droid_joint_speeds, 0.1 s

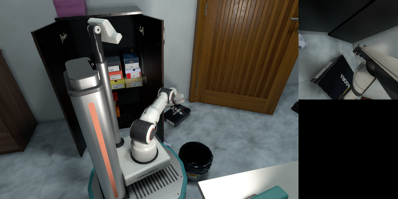R joints -38 80 51 -111 -42 58, 626 569 146, 37 14 -92, -46 89 -5, 136, tips 21 -53 149, 30 184 147, 6 185 148, -18 186 143, -44 180 115. Torso joints 25. Base. Camera -203 -684 1315, 35 75 -56, 89 -45 -5

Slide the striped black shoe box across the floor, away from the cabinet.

[0.01, 0.15, -0.19, -0.04, -0.03, 0.06, 0.00, 0.000, 0.000, 0.000, 0.000, 0.000, 0.000, 0.000, 0.000, 0.000, 0.000, 0.000, 0.000, 0.000, 0.000, 0.000, -0.002, 0.000, 0.000, 0.00]
